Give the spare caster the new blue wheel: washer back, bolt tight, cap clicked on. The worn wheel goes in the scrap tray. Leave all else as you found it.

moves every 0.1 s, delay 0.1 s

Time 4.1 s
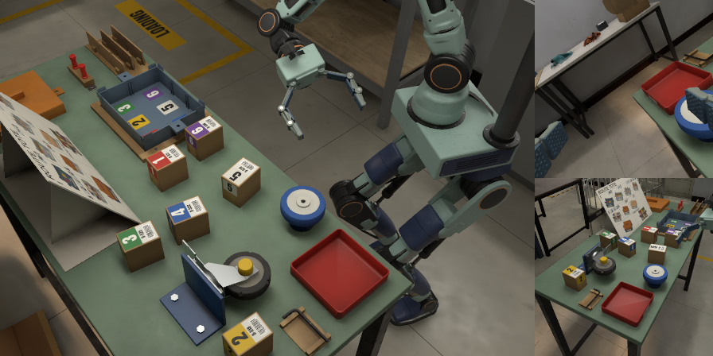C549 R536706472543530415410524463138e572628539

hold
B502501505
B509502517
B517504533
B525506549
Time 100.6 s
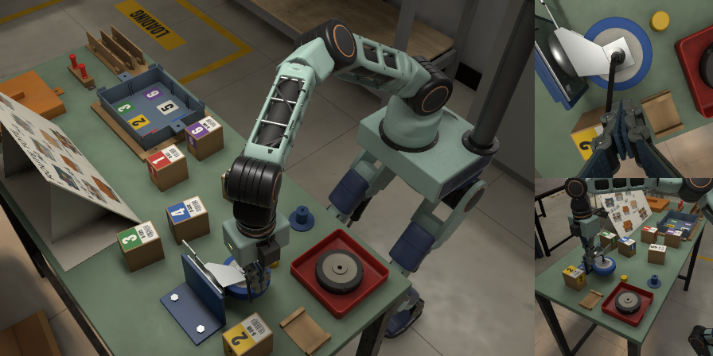C549 R496724384501600501586499551000e528657465

R467501503
R468501508
R469501513500503503500
R470500517500509503500
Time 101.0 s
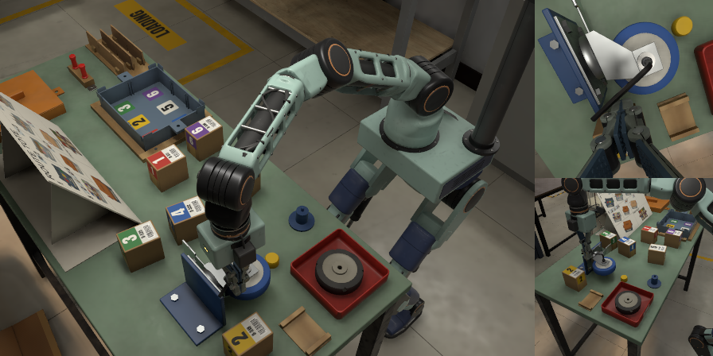C549 R487724384503600500584498553000e526663461

R472500520500515503500
R473501523501523503500
R475501527501529503500
R478501531502533503500e495489522
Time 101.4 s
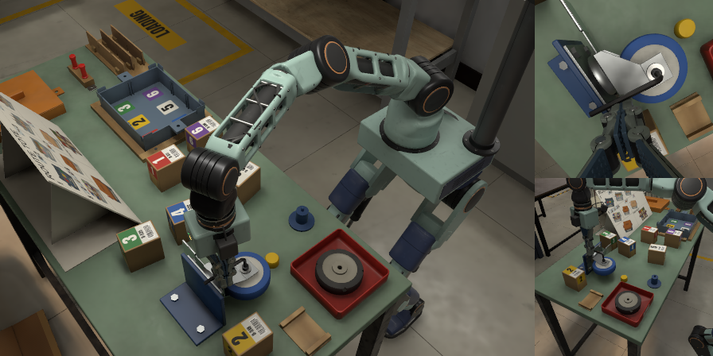C549 R481724388503600499593498536000e524662464

R480501537503535502500
R486501540503536501500
R491502542504536501500
R496502543505534500500
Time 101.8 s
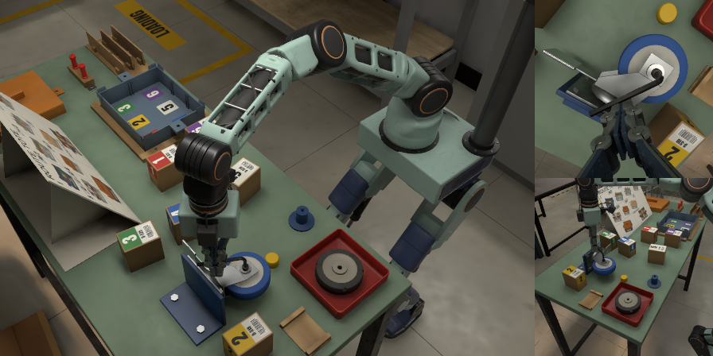C549 R478724393501600496599499489000e524657472

R500502540505528499500
R502502537506520499500
R503502534506513499500
hold
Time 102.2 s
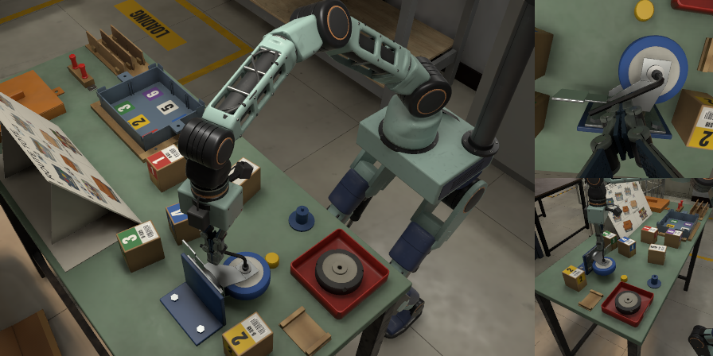C549 R477724400499600494588499452000e526650478

hold
hold
R501502520
R499501512
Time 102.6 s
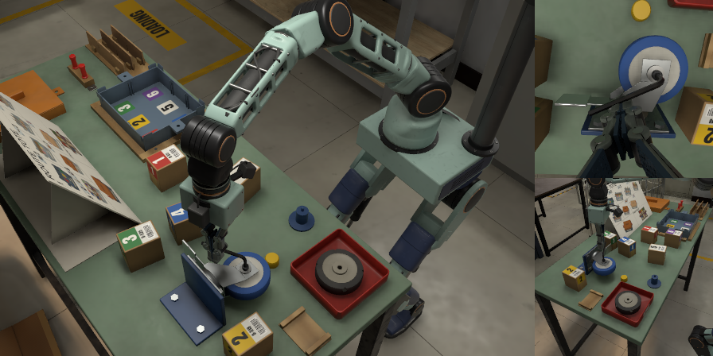C549 R477723400498600494586499448000e527649479

R498496504506502498500
R497490498
R497482498
R500480500
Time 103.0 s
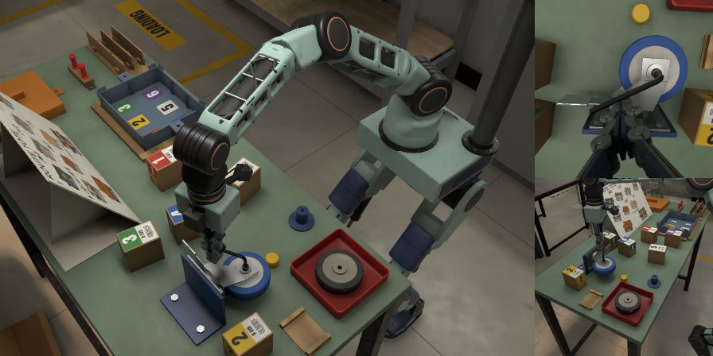C549 R476722399500600500585500447000e526654472

R501489500
hold
R500500500
hold
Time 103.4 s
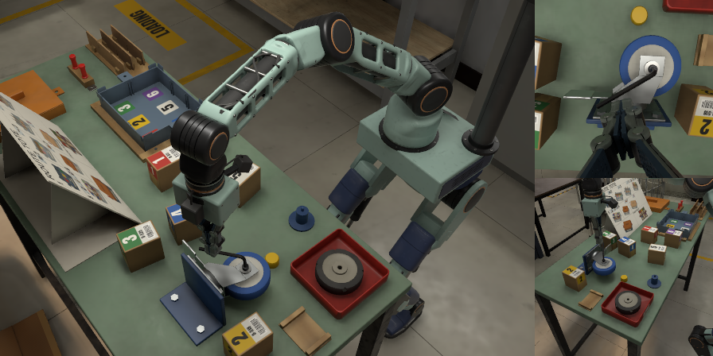C549 R476717399500600500585500447000e527654470

R500499500499501500518
R500500501497503500500
R500500502495506500500
R501500504490511499500
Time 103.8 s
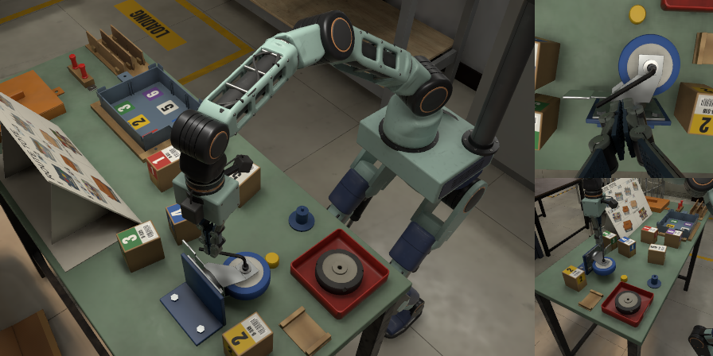C549 R476717399500600498584499445006e527653472

R503501505485516498500e503479541
R503501508479523498500e509473553
R503501508474529497500
R504500510472531496500
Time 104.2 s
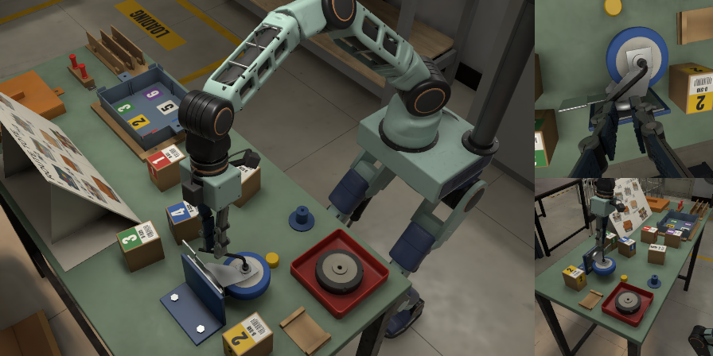C549 R477717401499597477568484428018e529644488

R504501511470532493500
R504501511467530487500
R503501511467526483500
R502501512468523482500
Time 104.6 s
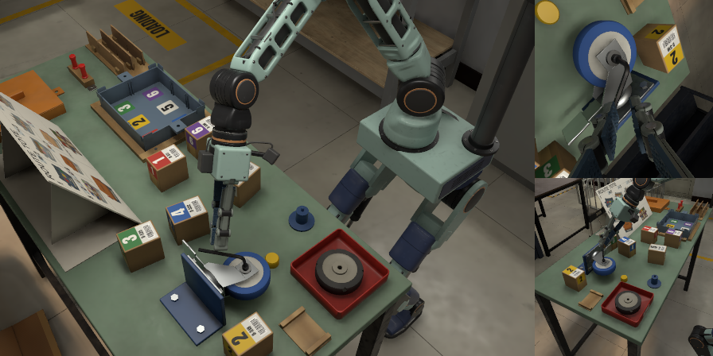C549 R479718405489579440527444422018e539634512

R502500510471519485500
R501505507478515488500
R501510503484511491500
R500512495491505495500
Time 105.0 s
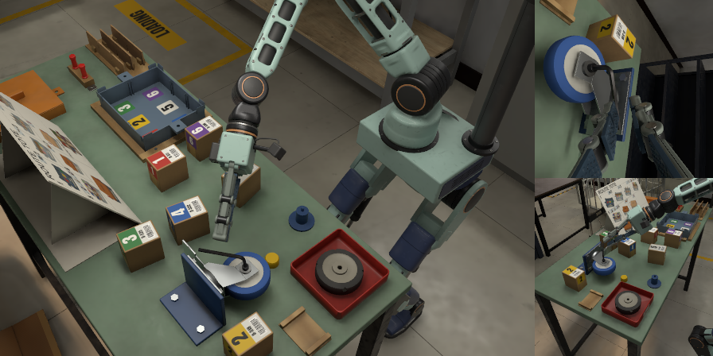C549 R480720410481551416490414450018e532648538

R499512490
R498511489
R498507491
R499503495
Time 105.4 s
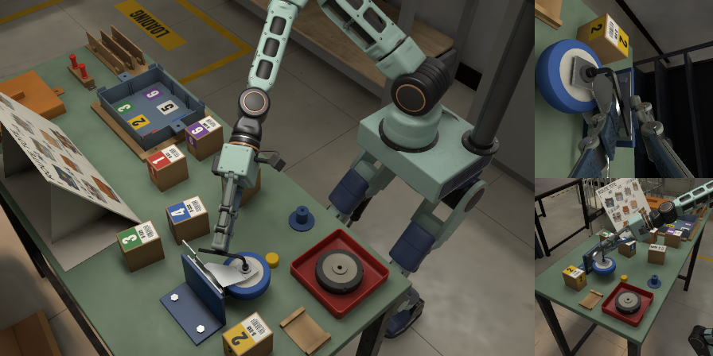C549 R479725406479545413484411457018e525658541

hold
hold
hold
hold
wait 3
